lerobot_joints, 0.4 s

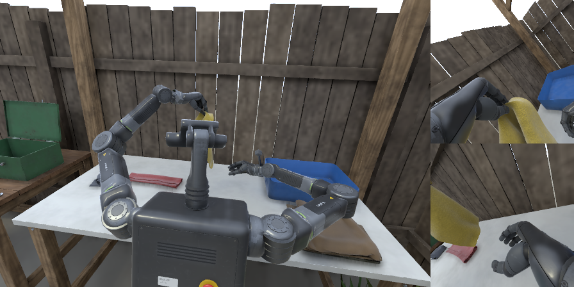R joints 107 55 -96 104 112 -17 52, 582 -76 137, -8 91 -42, 100 8 1, 46, tips 15 16 125, 21 77 125, 4 77 125, -13 78 122, -28 80 109. L joints 129 38 -68 80 102 -54 4, 593 79 447, 43 -45 -78, -52 59 -62, 0, tips 16 -39 126, 22 -55 127, 4 -54 127, -12 -43 120, -27 -49 109. Torso joints 145. Base. Camera -367 -99 641, 93 11 -35, 13 -99 4
{"right_j1.pos": 106.9, "right_j2.pos": 55.2, "right_j3.pos": -96.2, "right_j4.pos": 104.0, "right_j5.pos": 112.4, "right_j6.pos": -17.1, "right_j7.pos": 52.0, "right_grip.pos": 48, "right_thumb_x.pos": 15.2, "right_thumb_y.pos": 16.1, "right_thumb_z.pos": 124.6, "right_index_x.pos": 21.3, "right_index_y.pos": 77.3, "right_index_z.pos": 125.4, "right_middle_x.pos": 4.2, "right_middle_y.pos": 77.5, "right_middle_z.pos": 125.0, "right_ring_x.pos": -12.6, "right_ring_y.pos": 77.7, "right_ring_z.pos": 121.7, "right_little_x.pos": -27.9, "right_little_y.pos": 79.8, "right_little_z.pos": 109.0, "left_j1.pos": 129.4, "left_j2.pos": 38.0, "left_j3.pos": -68.3, "left_j4.pos": 80.1, "left_j5.pos": 102.1, "left_j6.pos": -54.5, "left_j7.pos": 4.3, "left_grip.pos": 0, "left_thumb_x.pos": 16.2, "left_thumb_y.pos": -39.3, "left_thumb_z.pos": 125.8, "left_index_x.pos": 21.9, "left_index_y.pos": -55.2, "left_index_z.pos": 127.0, "left_middle_x.pos": 4.2, "left_middle_y.pos": -53.9, "left_middle_z.pos": 126.8, "left_ring_x.pos": -11.8, "left_ring_y.pos": -43.4, "left_ring_z.pos": 119.9, "left_little_x.pos": -27.1, "left_little_y.pos": -48.8, "left_little_z.pos": 108.7, "t1.pos": 145.4, "forward.pos": 0.0, "left.pos": 0.0, "turn_left.pos": 0.0}

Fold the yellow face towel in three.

{"right_j1.pos": 115.5, "right_j2.pos": 53.6, "right_j3.pos": -107.6, "right_j4.pos": 105.8, "right_j5.pos": 104.0, "right_j6.pos": -10.1, "right_j7.pos": 65.7, "right_grip.pos": 48, "right_thumb_x.pos": 15.4, "right_thumb_y.pos": 16.0, "right_thumb_z.pos": 124.7, "right_index_x.pos": 21.3, "right_index_y.pos": 77.4, "right_index_z.pos": 125.9, "right_middle_x.pos": 4.2, "right_middle_y.pos": 77.3, "right_middle_z.pos": 124.9, "right_ring_x.pos": -12.6, "right_ring_y.pos": 77.5, "right_ring_z.pos": 121.7, "right_little_x.pos": -27.9, "right_little_y.pos": 79.7, "right_little_z.pos": 109.0, "left_j1.pos": 131.3, "left_j2.pos": 38.2, "left_j3.pos": -71.0, "left_j4.pos": 79.9, "left_j5.pos": 101.1, "left_j6.pos": -53.5, "left_j7.pos": 6.9, "left_grip.pos": 0, "left_thumb_x.pos": 18.5, "left_thumb_y.pos": -72.9, "left_thumb_z.pos": 110.3, "left_index_x.pos": 19.6, "left_index_y.pos": -34.5, "left_index_z.pos": 118.5, "left_middle_x.pos": 4.7, "left_middle_y.pos": -43.2, "left_middle_z.pos": 121.5, "left_ring_x.pos": -11.8, "left_ring_y.pos": -43.2, "left_ring_z.pos": 119.8, "left_little_x.pos": -27.0, "left_little_y.pos": -48.8, "left_little_z.pos": 108.7, "t1.pos": 144.8, "forward.pos": 0.0, "left.pos": -0.1, "turn_left.pos": 0.0}
